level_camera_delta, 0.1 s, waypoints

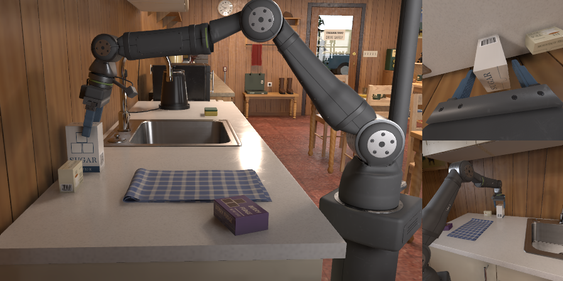R -329 213 1054, -26 97 -1, 5 0 -100, 83. Camera 330, 0 23 97, 100 -1 0

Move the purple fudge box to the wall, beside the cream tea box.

R535460498
